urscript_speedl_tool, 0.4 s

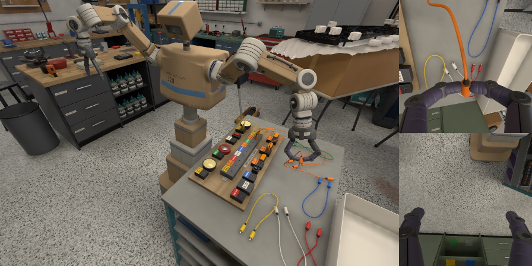R -554 330 939, -1 100 -2, 80 0 -60, 126, tips 0 -74 146, 0 74 147. L 400 508 490, 14 93 -34, 86 -28 -42, 8, tips 0 13 129, 0 -11 131. Base. Camera 1551, 0 60 80, 100 0 0

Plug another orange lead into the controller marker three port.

speedl(in_tool([0.000, 0.002, 0.000, 0.00, 0.00, 0.00]), a=5) # right
rq_move(0) # right
set_thumb([0.000, 0.000, 0.000]) # right
set_index([0.000, 0.000, 0.000]) # right
speedl(in_tool([0.014, -0.181, -0.041, -0.26, 0.75, 0.60]), a=5) # left
rq_move(255) # left
set_thumb([0.000, -0.008, -0.007]) # left
set_index([0.000, 0.010, -0.015]) # left
set_base([0.000, 0.000, 0.000])
